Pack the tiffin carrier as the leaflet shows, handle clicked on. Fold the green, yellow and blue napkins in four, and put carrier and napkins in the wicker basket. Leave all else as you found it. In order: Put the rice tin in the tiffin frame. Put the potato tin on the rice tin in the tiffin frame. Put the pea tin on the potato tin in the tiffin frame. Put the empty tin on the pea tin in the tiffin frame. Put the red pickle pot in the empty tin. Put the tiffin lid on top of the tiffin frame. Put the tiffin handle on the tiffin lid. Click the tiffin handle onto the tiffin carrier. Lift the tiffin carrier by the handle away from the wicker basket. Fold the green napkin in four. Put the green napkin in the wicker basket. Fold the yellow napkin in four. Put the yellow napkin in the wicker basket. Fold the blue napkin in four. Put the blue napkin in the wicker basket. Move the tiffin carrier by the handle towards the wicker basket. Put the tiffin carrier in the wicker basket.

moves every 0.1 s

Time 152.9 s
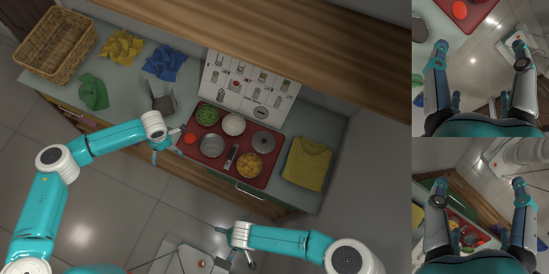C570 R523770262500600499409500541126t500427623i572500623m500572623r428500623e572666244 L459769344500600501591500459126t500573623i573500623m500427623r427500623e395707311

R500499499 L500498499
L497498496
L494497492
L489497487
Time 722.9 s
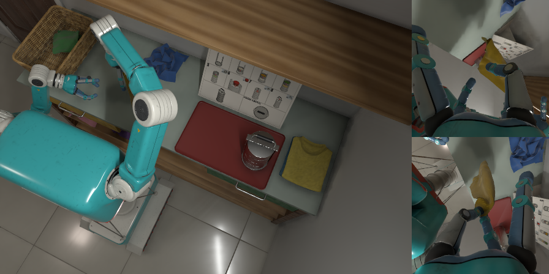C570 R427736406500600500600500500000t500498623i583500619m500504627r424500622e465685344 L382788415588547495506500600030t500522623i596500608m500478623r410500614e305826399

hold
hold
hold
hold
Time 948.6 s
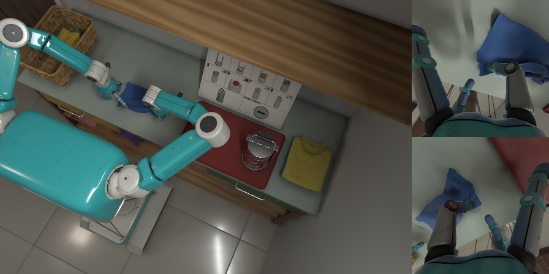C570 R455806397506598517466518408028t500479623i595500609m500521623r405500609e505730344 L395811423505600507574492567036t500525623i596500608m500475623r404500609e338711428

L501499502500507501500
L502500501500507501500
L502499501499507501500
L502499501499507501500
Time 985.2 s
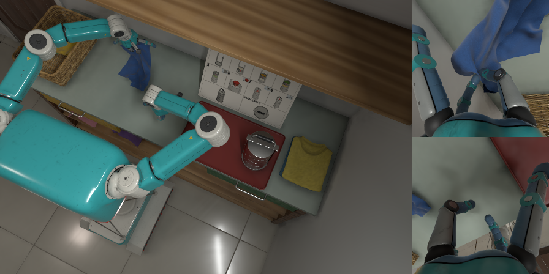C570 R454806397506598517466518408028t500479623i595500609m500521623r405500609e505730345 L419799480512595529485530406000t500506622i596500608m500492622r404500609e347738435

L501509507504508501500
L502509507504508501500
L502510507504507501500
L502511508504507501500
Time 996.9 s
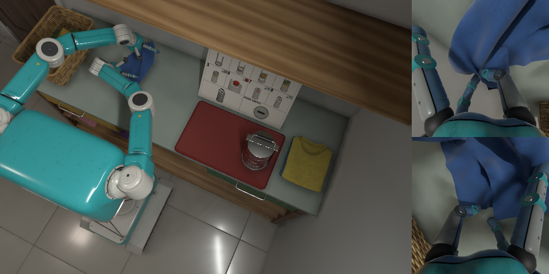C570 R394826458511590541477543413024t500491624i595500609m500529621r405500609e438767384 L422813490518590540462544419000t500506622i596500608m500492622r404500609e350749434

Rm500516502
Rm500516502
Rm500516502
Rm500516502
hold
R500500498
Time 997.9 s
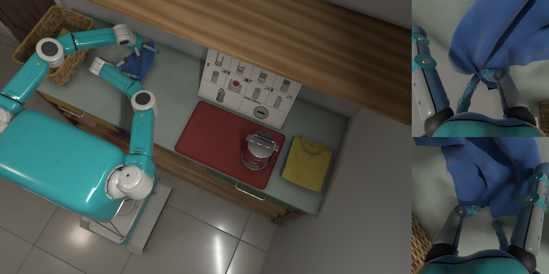C570 R396823456511591541477542412041t500491624i595500609m500546623r405500609e441766385 L422813490518590540462544419000t500506622i596500608m500492622r404500609e350749434

R511493491499503501500m500508500
R509494492499506502500m500496500
R506496494499508503500m500490500
R505497495498509503500m500489500
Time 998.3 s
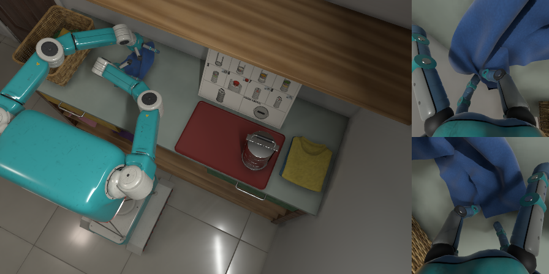C570 R399822453511592538468540414040t500491624i595500609m500546623r405500609e447766384 L422813490518590540462544419000t500506622i596500608m500492622r404500609e350749434

R503498495498510504500
R503497496498510504500m500496500
R504497496498510503500
R504498496498510503500
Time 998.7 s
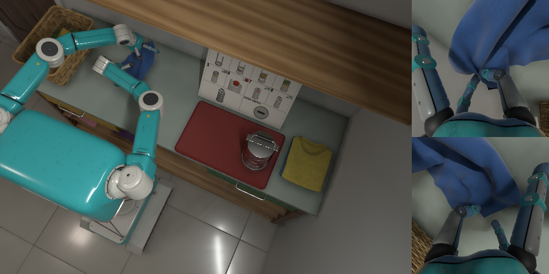C570 R401821451512593533453535419035t500491624i595500609m500541623r405500609e447766384 L422813490518590540462544419000t500506622i596500608m500492622r404500609e350749434

R504498495499510503500
R504498495499510503500
R504497496498510504500
R503497496498510504500
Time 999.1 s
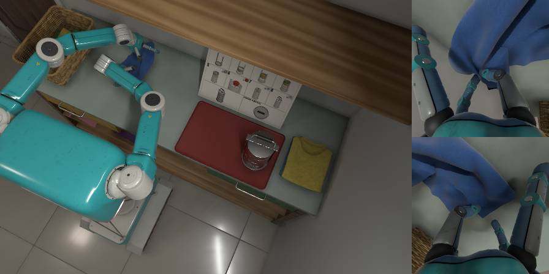C570 R403821450512595529439530426035t500491624i595500609m500540623r405500609e449767384 L422813490518590540462544419000t500506622i596500608m500492622r404500609e350749434

R503497496498510503500
R503498495498510503500
R503498496498510504500
R504498496499510504500
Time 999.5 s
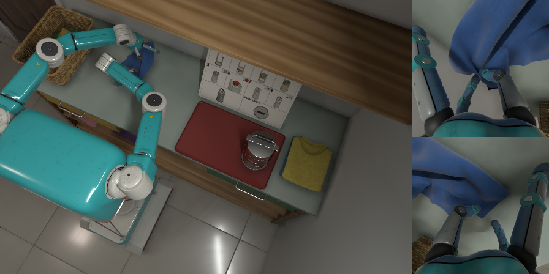C570 R404820448511596525427525436035t500491624i595500609m500540623r405500609e450768384 L422813490518590540462544419000t500506622i596500608m500492622r404500609e350749434

R503498496499511503500
R503497496498511503500
R501497497498510503500
R501499498499510502500
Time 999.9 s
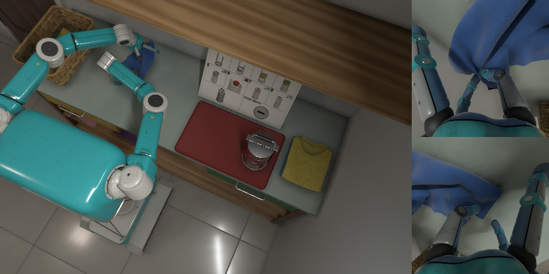C570 R405820447510597521417520448035t500491624i595500609m500540623r405500609e450768383 L422813490518590540462544419000t500506622i596500608m500492622r404500609e350749434

R500499498499510502500
R499499498499511502500
R499499498499511502500
R499499499499510502500
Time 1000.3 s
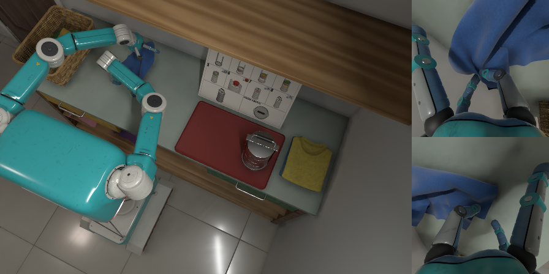C570 R405820446510598517409516461035t500491624i595500609m500540623r405500609e449769383 L422813490518590540462544419000t500506622i596500608m500492622r404500609e350749434

R500499499499510502500
R499499499499511502500
R499499499499511502500
R499499499499510502500
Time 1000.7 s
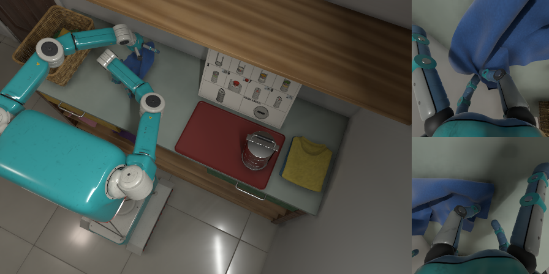C570 R405821446510599514404513476035t500491624i595500609m500540623r405500609e447769384 L422813490518590540462544419000t500506622i596500608m500492622r404500609e350749434

R500499498499510502500
R500499498499511502500
R499499499499511502500
R499499499499510502500
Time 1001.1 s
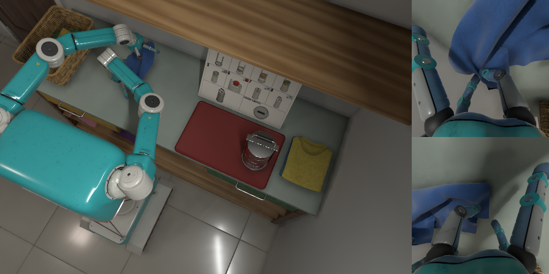C570 R405821446509599511401510492035t500491624i595500609m500540623r405500609e446770384 L422813490518590540462544419000t500506622i596500608m500492622r404500609e350749434

R500499499499510502500
R500499498499511502500
R499499498499511502500
R499499499499510502500
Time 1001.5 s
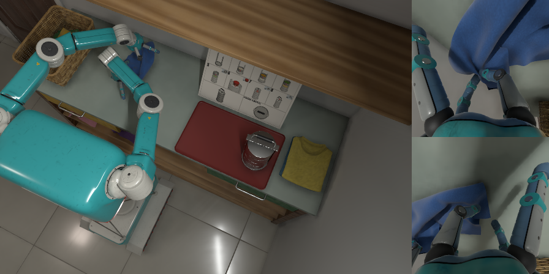C570 R405821445507599508401507508035t500491624i595500609m500540623r405500609e445770384 L422813490518590540462544419000t500506622i596500608m500492622r404500609e350749434

R499499499499510502500
R500499499499511502500
R500499498499511501500
R500499498499511501500
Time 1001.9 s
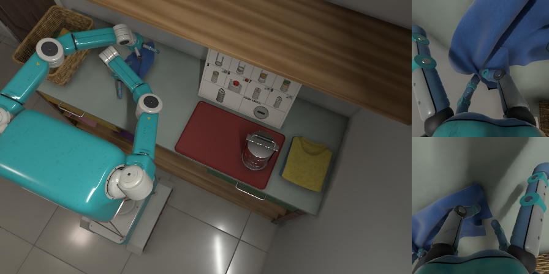C570 R405821445506600505403505524035t500491624i595500609m500540623r405500609e444771384 L422813490518590540462544419000t500506622i596500608m500492622r404500609e350749434

R499499499499510502500
R499499499499510502500
R499499498499511502500
R500499498499511502500
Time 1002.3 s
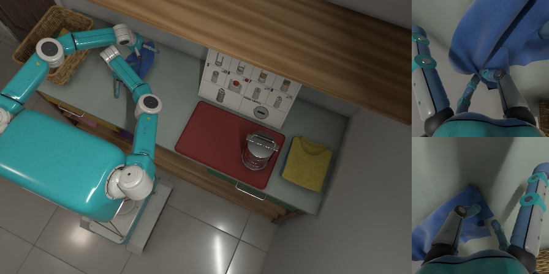C570 R405821445503600502408502539035t500491624i595500609m500540623r405500609e443771383 L422813490518590540462544419000t500506622i596500608m500492622r404500609e350749434

R500499499500510502500
R499499499500510502500
R499499499499511502500
R499500499499511502500
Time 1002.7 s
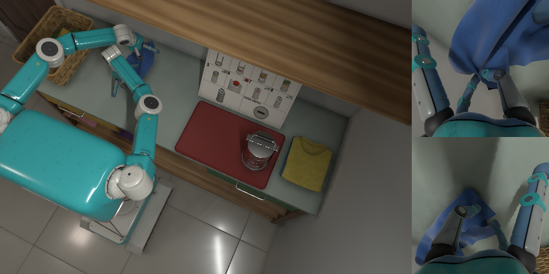C570 R404822444501600500415500553035t500491624i595500609m500540623r405500609e443772383 L422813490518590540462544419000t500506622i596500608m500492622r404500609e350749434

R497503500499509500500
R497506500499507499500
R496506501499505499500
R497505501499504499500
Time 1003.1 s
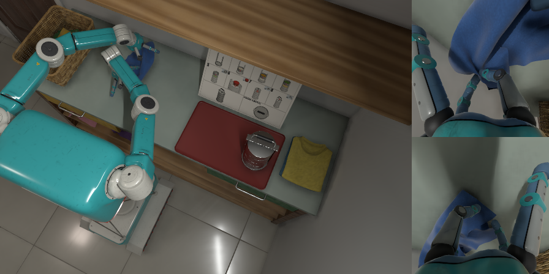C570 R403825445501600499421502562035t500491624i595500609m500540623r405500609e440772383 L422813490518590540462544419000t500506622i596500608m500492622r404500609e350749434

R498502500
hold
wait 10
R500499499
hold
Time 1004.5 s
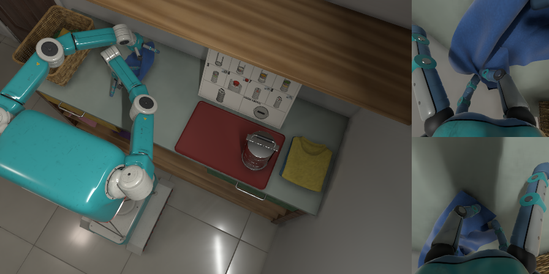C570 R403825445502600498422503562035t500491624i595500609m500540623r405500609e438772383 L422813490518590540462544419000t500506622i596500608m500492622r404500609e350749434

R501501499
R501502499500500499500
R501502499e500496502
R500502499499500499500e499494501
